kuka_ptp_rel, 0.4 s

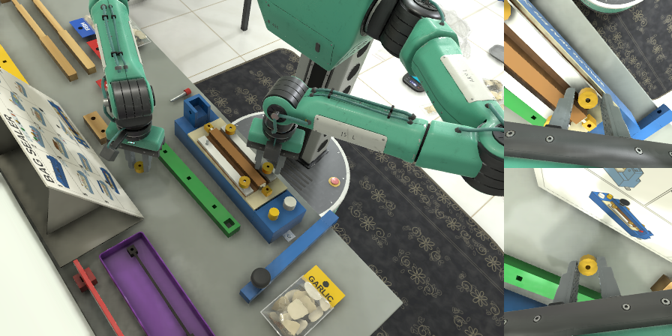R joints 85 15 -91 77 85 -86 -149, 652 -11 51, 0 0 -100, 53 -85 0, 25. L joints 101 51 -106 126 91 -80 104, 456 204 93, -1 0 -100, -51 86 0, 36. Torso joints 535. Base. Camera 966 497 854, -50 -33 -80, -68 72 13

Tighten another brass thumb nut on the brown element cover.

R: GRIP(0.4)
L: PTP_REL {A1 0.07, A2 -0.14, A3 -0.19, A4 -0.15, A5 0.15, A6 -0.03, A7 13.91}
L: GRIP(0.0)
